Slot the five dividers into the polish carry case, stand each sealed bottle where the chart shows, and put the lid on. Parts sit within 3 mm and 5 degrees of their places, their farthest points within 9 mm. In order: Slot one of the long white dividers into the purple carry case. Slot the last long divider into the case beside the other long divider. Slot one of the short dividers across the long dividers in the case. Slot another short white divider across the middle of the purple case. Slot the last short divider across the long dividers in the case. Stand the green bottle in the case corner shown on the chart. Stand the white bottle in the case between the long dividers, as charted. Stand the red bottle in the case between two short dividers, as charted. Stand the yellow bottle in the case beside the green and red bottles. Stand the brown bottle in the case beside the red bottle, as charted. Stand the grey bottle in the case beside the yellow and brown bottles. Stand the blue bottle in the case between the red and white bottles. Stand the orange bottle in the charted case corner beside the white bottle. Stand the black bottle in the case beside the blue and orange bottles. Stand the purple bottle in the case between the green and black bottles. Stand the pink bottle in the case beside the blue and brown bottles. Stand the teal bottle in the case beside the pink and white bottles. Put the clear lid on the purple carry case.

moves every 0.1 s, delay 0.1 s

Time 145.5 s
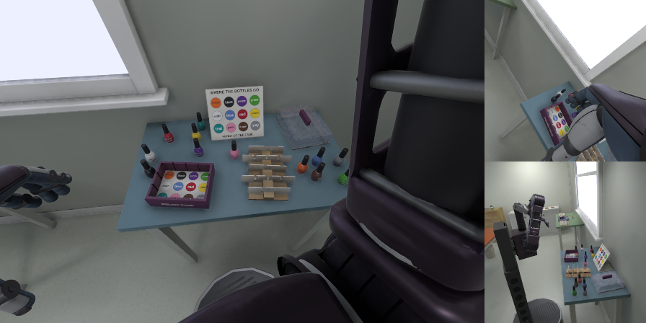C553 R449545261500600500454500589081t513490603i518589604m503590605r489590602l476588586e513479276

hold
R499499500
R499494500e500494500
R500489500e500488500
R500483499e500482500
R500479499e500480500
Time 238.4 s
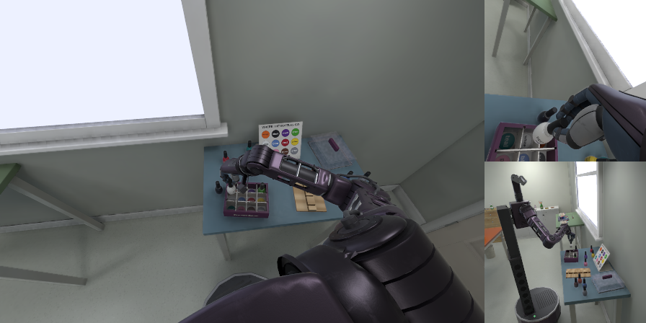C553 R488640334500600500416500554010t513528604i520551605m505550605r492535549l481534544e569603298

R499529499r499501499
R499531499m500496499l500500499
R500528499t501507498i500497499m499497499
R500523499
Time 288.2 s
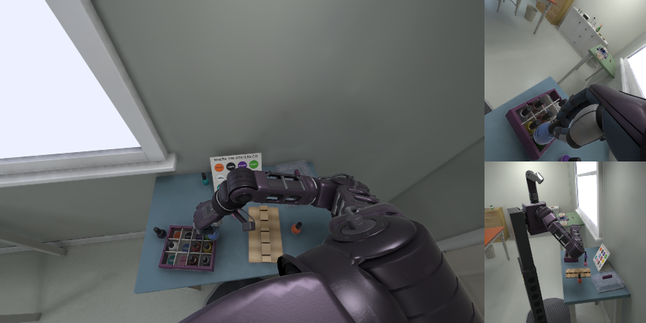C553 R476633291500600500404500471009t513529604i520551605m505551605r491536547l482535543e559604303

R460497493500480501500e453485528
R460501496500481500500e453487521
R463506499500484500500
R468511501500488501500
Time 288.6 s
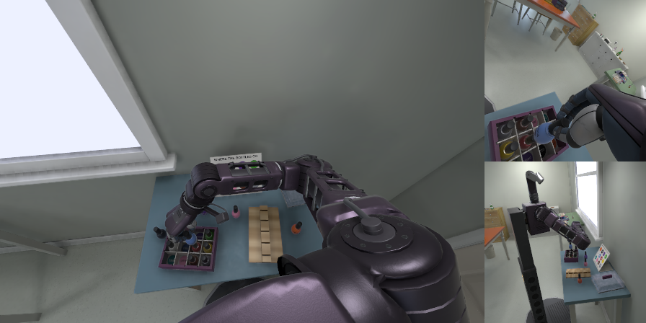C553 R458632287500600500419500442009t513529604i519551605m505551605r491536547l482535543e539599314

R479514501500492501500
R490514500
R497509500
Rt499506498i500498499m500495498
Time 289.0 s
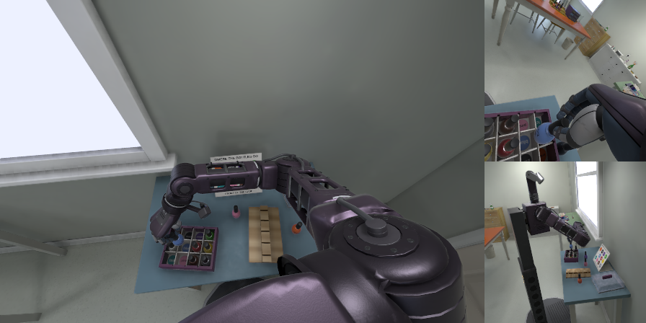C553 R449637288500600500427500432009t513529604i519551605m505551605r491536547l482535543e529600314

hold
hold
Ri500498500
hold
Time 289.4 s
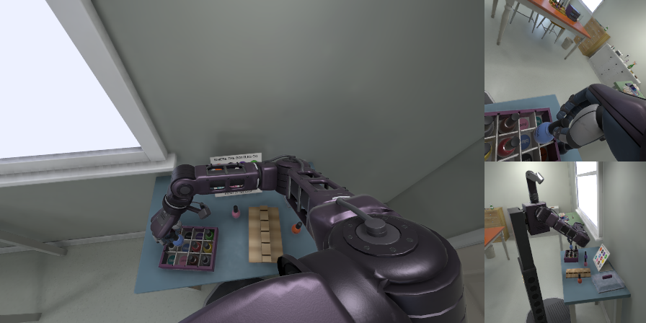C553 R449638288500600500427499432010t513529604i520551604m505551605r491536547l482535543e529600314

R500500498
hold
hold
hold
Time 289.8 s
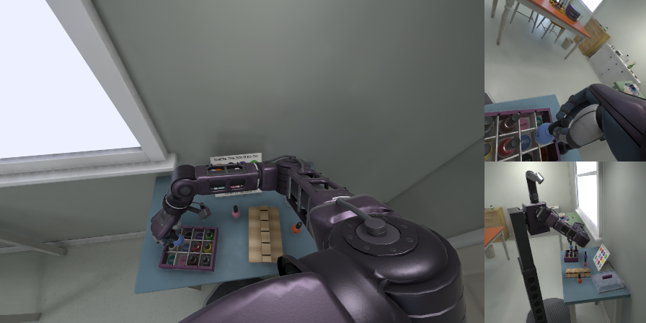C553 R449638288500600500426499432010t513529604i520551605m505551605r491536547l482535543e529600314

R500506498
R500514498499500500500
R500523499498500500500
R500527499498500501500
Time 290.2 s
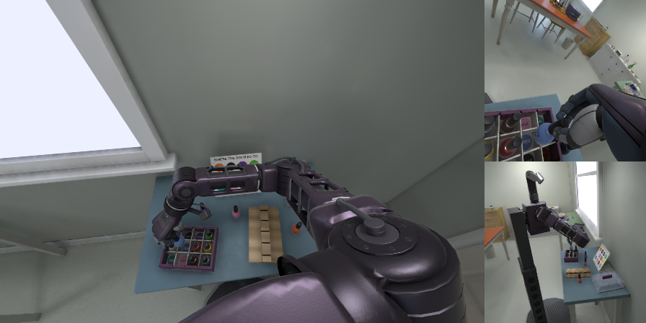C553 R449640287500600500427499432010t513529604i520551605m505551605r491536547l482535543e530602313

R500530499
R500531499
R499527499500500500500
R499521499t500508498i499497499
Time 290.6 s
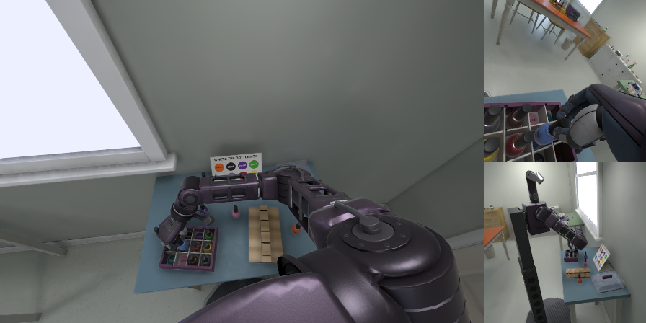C553 R449653287499600497427497432010t513529604i520551605m505551605r491536547l482535543e530606309

R499515499t500507498i499498499
R500509499
R500504499
hold
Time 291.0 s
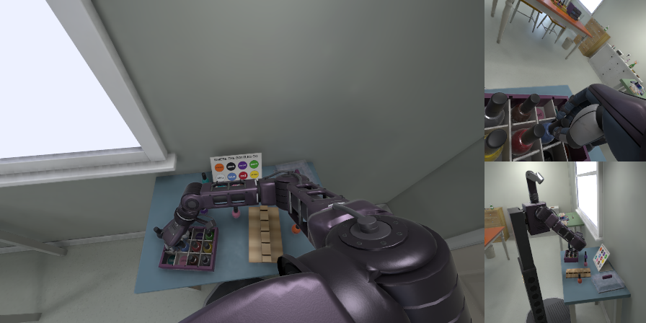C553 R449660287499600497427497432010t513529604i519551605m505551605r491536547l482535543e530608307

hold
R499501499t500503499i500499500m500498499
Rt500499500i500499500m500499500
Rt500498500i500502500m500502500
Rt500497500i500504500m500504500
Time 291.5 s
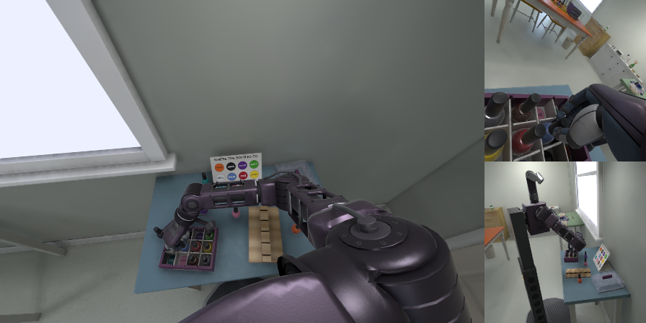C553 R449660287499600497427497432010t513529604i520551605m505552605r491536547l482535543e530608307

hold
Rt500498500i500502500
Rt500498500r500498502l500500501
Rt500498500i500501500r501497503l501498505
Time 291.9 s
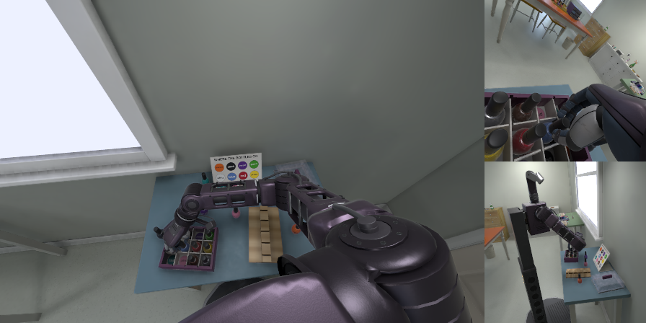C553 R449661287499600497427497432017t513525604i520555605m505555605r491536547l482535543e530608307

R499496499t500496500i500503500m500502500r500500504l500499503
R499489499r500500503
R506483501r500500502l500500501
R516481503r500500502l500500502
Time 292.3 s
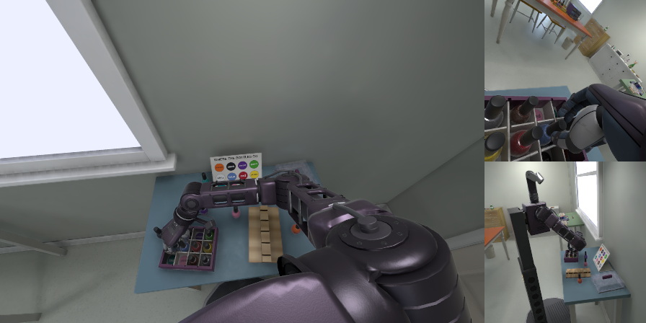C553 R449659287499600497427497432022t513522604i520557605m505557605r491535551l481534546e530607307

R530484505500501499500r500500502
R543491506
R553497507500501500500r500500502l501500501
R557500508500502500500
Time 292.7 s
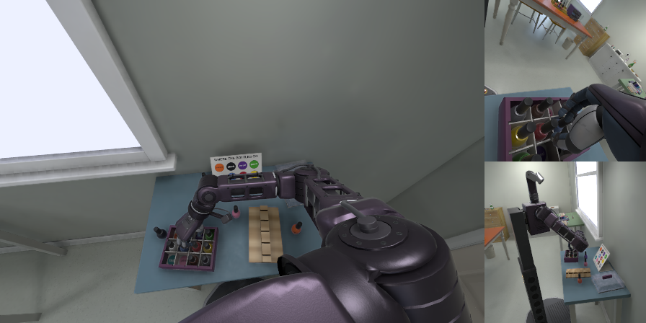C553 R463652290499600498426498433024t513521604i520557605m505557605r491534553l481534548e542604310

R558500509
R557501509500501499500r500500501l500500501
R557501509501501499500
R558501509501502499500l500499501
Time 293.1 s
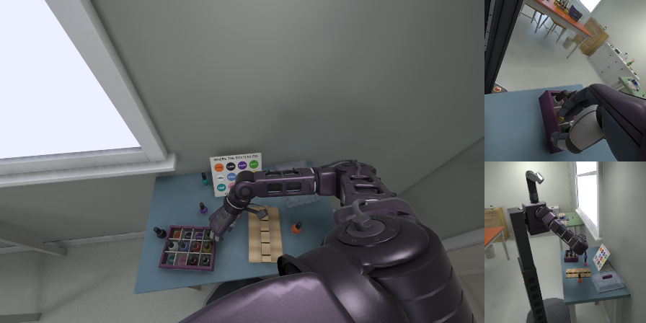C553 R487652294499600498424498435024t513521604i520557605m505557605r492534555l482533549e564596308

R557501509
R558501509500502499500
R557501509
R557501509500501499500
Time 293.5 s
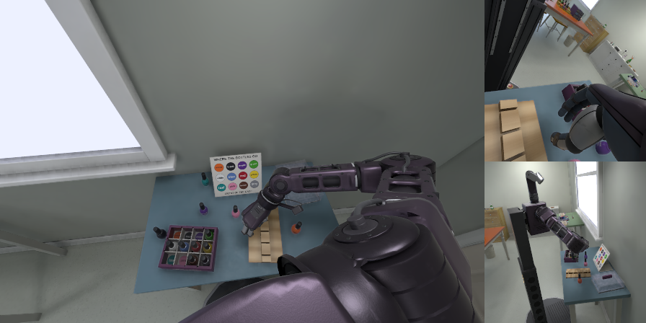C553 R511653298499600499423499437024t513521604i520557605m505557605r492534555l482533550e583583302

R556501509501501499500
R555501509501502499500
R549501508
R543501507500501500500
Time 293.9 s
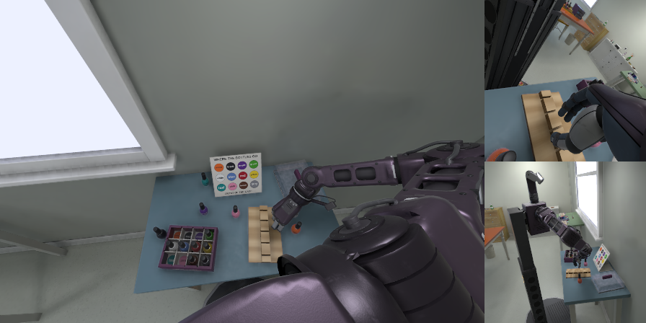C553 R534653302500600499421500439024t513521604i520557605m505557605r492534555l482533550e594568297

R532501505
R522501504
R513501502
hold
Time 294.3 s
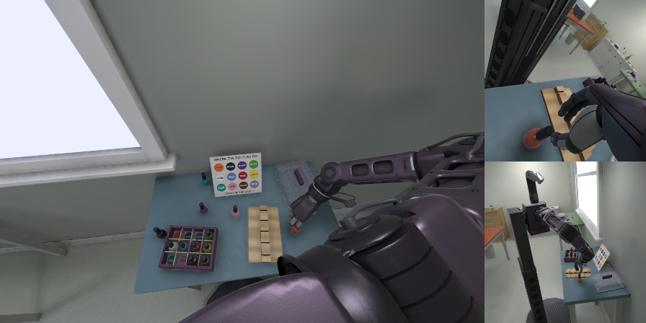C553 R546653304500600499421499439024t513521604i520557605m505557605r492534555l482533550e597560294

hold
hold
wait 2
R498500500
hold
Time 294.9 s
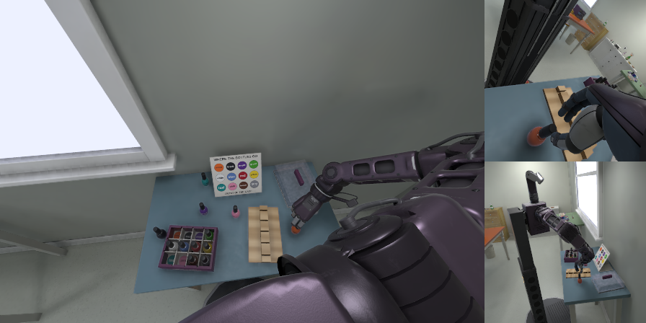C553 R548654304500600499421500439024t513521604i520557605m505557605r492534555l482533550e597560294

hold
hold
R499504500
R500508500
R500513499
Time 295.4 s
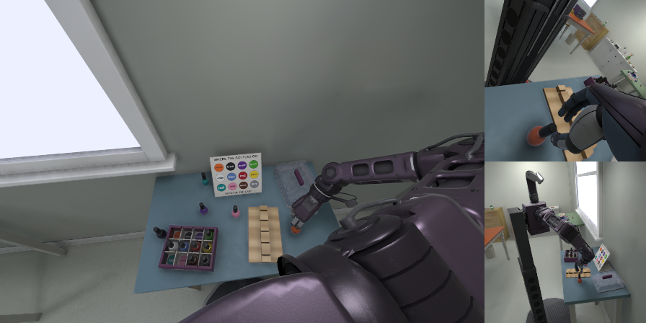C553 R548655305500600499421500439024t513521604i520557605m505557605r492534555l482533550e597560294

R500515499t500503500i500497500m500497500
R500514499501500499500i500500501m500498499
R499510500i500498500m500498500
R499505500t500503500i500499500m500498500
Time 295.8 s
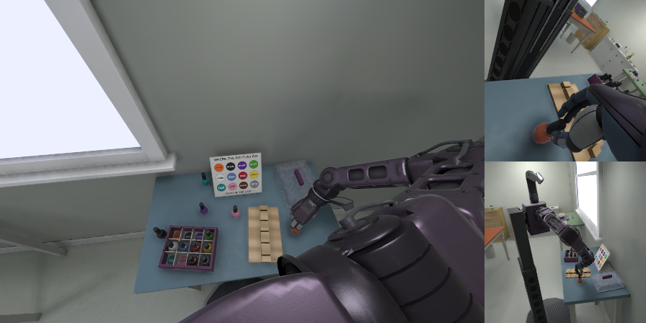C553 R548661304500600500421500439020t513523604i520557605m505555605r492534555l482533550e596565295

R499502500500500500500t500499500i501500500m500501500
Rt500503500i500498500m500499500l501500499
Ri500496500m500496500l501500500
Rt500504500i500495500
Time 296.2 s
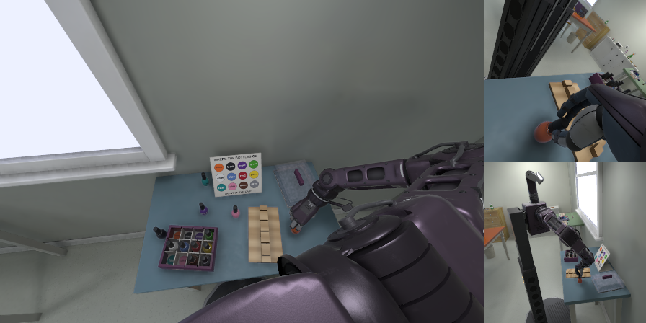C553 R548662304500600500421500439017t513525604i520555605m505555605r492534555l482533550e595566295

Rt500499500i500499500m501500500
Rt500505499i500498499m500499499r500500499l500500499
Rt501509497i499497498m500497498r500500497l500500498
Rt501512497i499495499m499495498
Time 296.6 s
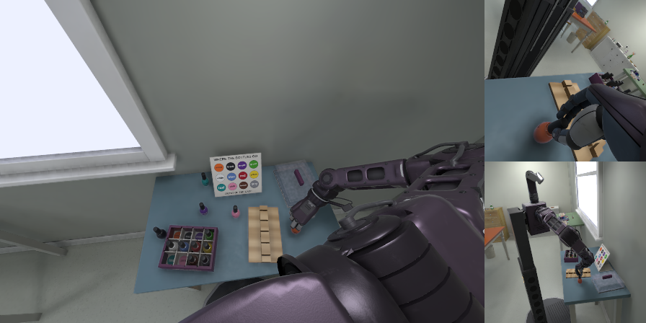C553 R548662304500600500421500439012t513528604i520552605m505552605r492534555l482533550e595566295

R499498499t501510497i499495499l501500498
R499493499t501508498r500500498l501500498
R498486500t500508497i499494498m500495498r500500498
R496476500r500500498l500500498
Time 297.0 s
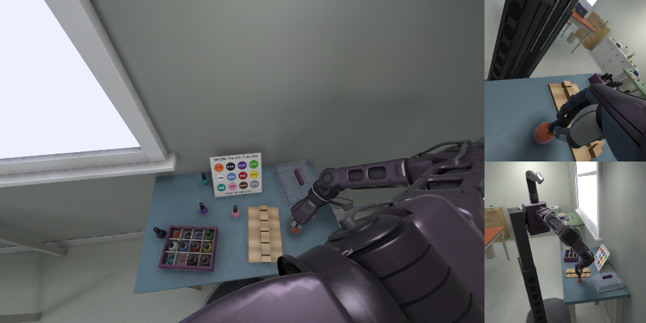C553 R548660304500600500421500439009t513530604i520552605m505551604r492534552l483533547e596565295

R491468499t500509497r500500498l500500498
R480464499
R467464498500499500500r500500498l500501498
R455471498
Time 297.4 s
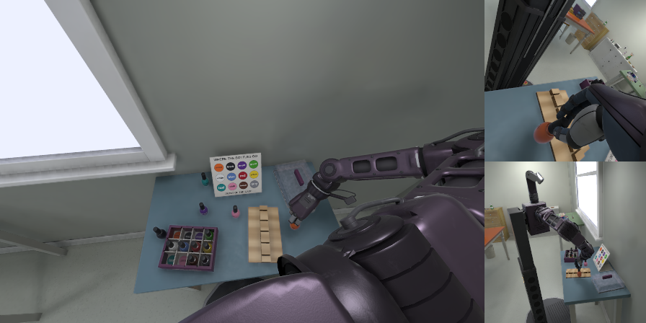C553 R542647304501600500421501439009t512529604i520551605m505551604r492534550l482533545e597557294

R448479498499498500500
R443487498r500501499l500501499
R442492497500499500500e477538519
R441494496
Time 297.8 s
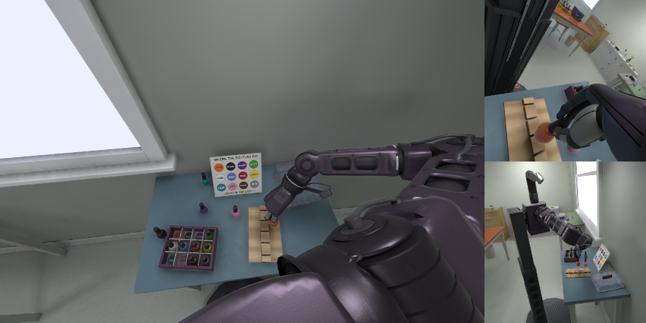C553 R521639303501600500423500437009t512529604i520551605m505551604r492534548l482534543e594565298

R441494496500499501500
R442494496m500495499r500501499l500501499
R442494497500499500500
R442494497500499500500
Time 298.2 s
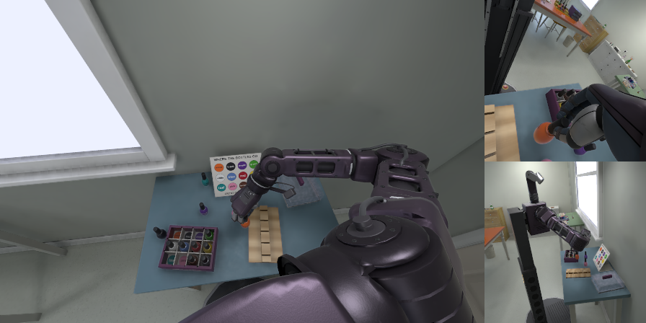C553 R498637302500600500423500436009t512529604i520551605m505551605r492535547l482535543e580581306

R442494496500499500500
R442493496500499500500
R442493496500498500500
R442494496e443504515
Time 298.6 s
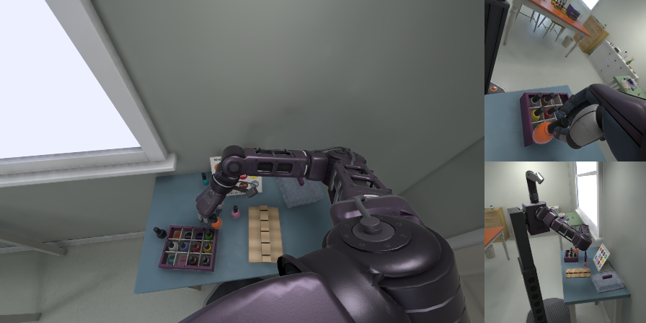C553 R474634300501600499425500434009t512529604i520551605m505551605r492536547l482535542e558593314

R443494496501499501500e445496514
R444496497501499501500e446497509
R448499497e449501502
R457506496
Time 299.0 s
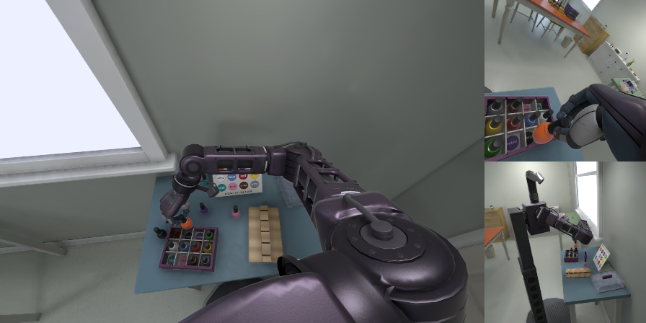C553 R451633299501600500426500433009t512529604i520551605m505551605r492536547l482535542e534593319

R468512497500499501500
R481515498
R492514498
R498509498
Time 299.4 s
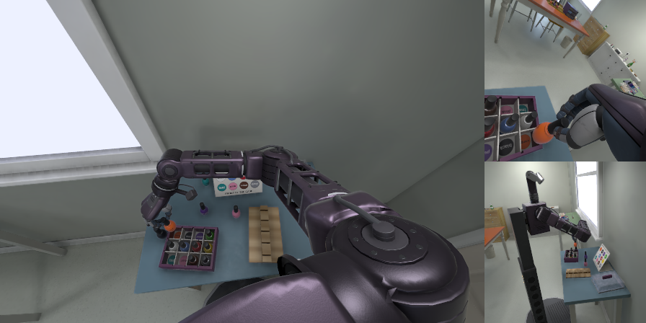C553 R439637299501600499427500432009t512529604i520551605m505551605r492536547l482535542e521595317

hold
hold
hold
hold
hold
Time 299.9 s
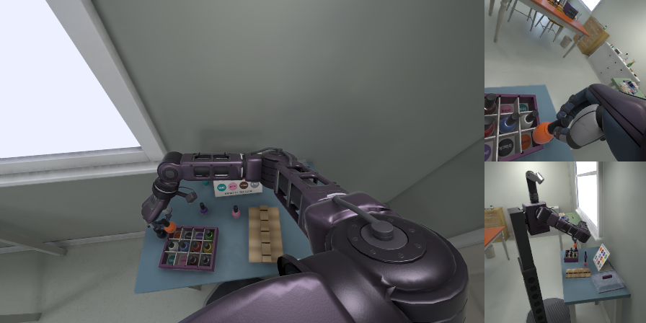C553 R439639298500600499427500432009t512529604i520551605m505551605r492536547l482535542e520596316

R501499499
hold
hold
hold
R499507499
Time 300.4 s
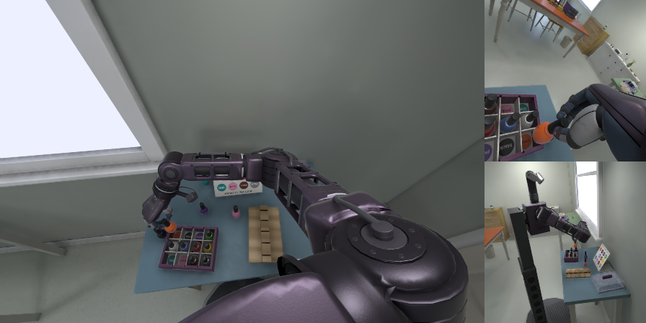C553 R439639298500600499427500432009t512529604i520551605m505551605r492536547l482535542e520596316

R500514499500500501500
R500522498500500503500
R500527498500500503500
R500529499500500502500m500495497r499501500
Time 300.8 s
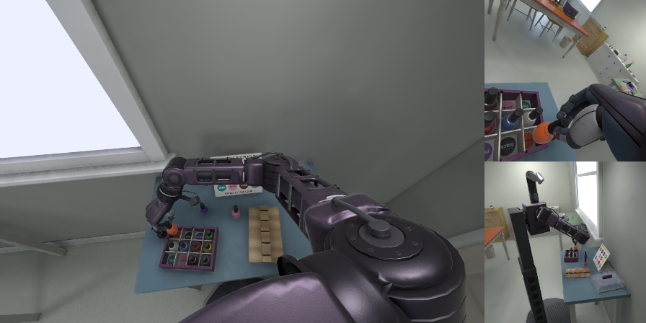C553 R439646298498600499427498432009t512529604i520551605m505551605r492536547l482535542e521598314

R500529499
R499526498
R499521498
R500514499
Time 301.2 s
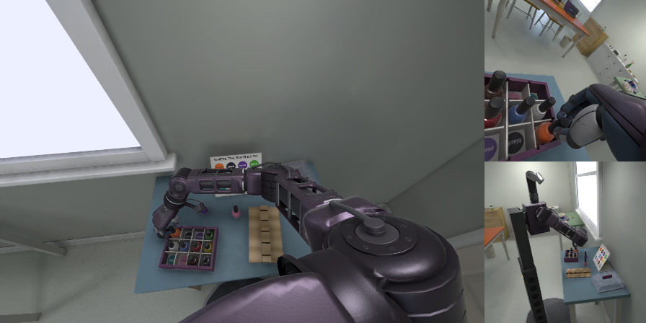C553 R439657298496600499427497432009t512529604i520551605m505551604r491536547l482535542e521603310

R500508500
R499503499
R499501499
hold
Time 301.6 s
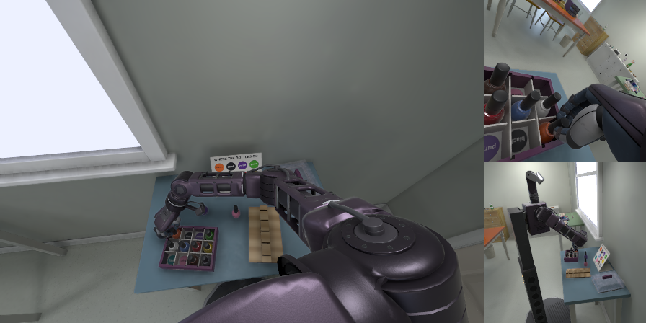C553 R439660298496600499427497432009t512529604i520551605m505551604r491536547l482535542e520604309

hold
Rt500504499i500497499m500497499
Rt501500500i500500501m500499500
Rt500498500i500502500m500502500
R500501499t500497500i500503500m500503500
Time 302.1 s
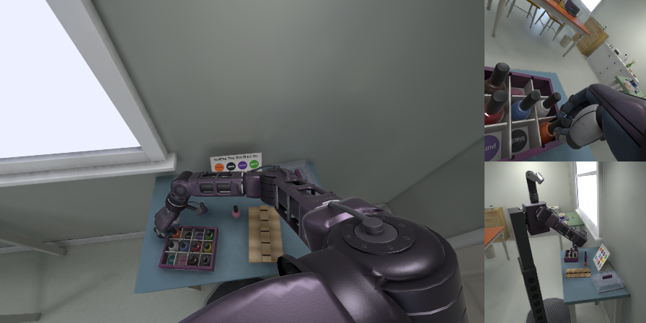C553 R439660298496600499427497432010t512528604i520551605m505551604r491536547l482535542e520604309

Rt500498500
hold
R499496499t500498500i500502500m500502500
R499490499m500502500
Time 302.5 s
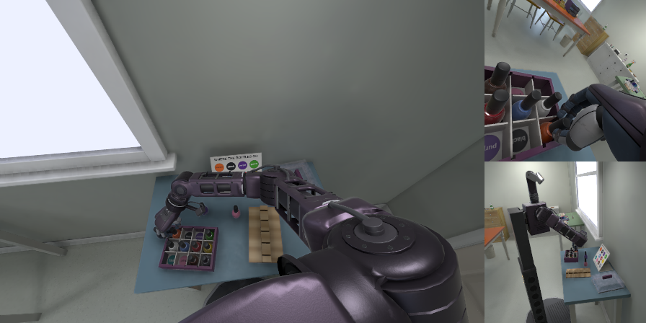C553 R439660298496600499427497432016t512526604i520554605m505554605r491536547l482535542e520605309

R494485500500502500500t500497500i500502500m500502500r500498502l500499503
R484483501500503499500t500497500i500502500m500502500r500499503l500499502
R474487501500504498500r500498505l501498505
R468494501501505497500m500501501r500499503l500499502
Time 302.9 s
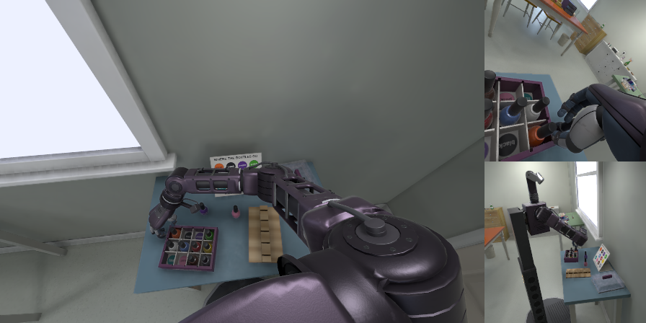C553 R435654299497600499425497434021t512523604i520557605m505557605r491535549l481534544e518603310

R470498502501505497500t500499501r501498503l501498503
R478500501r500499503l501499502
R487500500500502500500l501499502
hold
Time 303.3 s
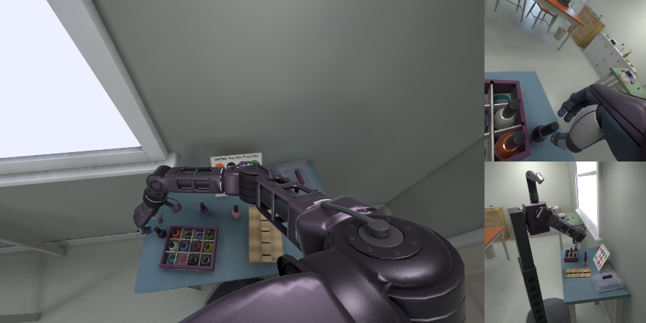C553 R426654300501600500421500438023t512521605i520557605m505557605r492533553l482532548e507600308

Rr500501501l500500501
R500500499
hold
Rr500500501l500501501
R500503499
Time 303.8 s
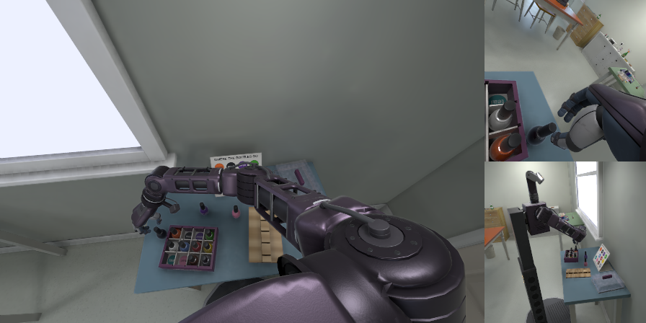C553 R424654300500600499421500439023t512521605i520557605m505557605r492534555l482532549e506600308

R501508498
R502513498
R501515498t501502500m500499500
R500513499t501506499i500499500m500497499r500500499l500500499
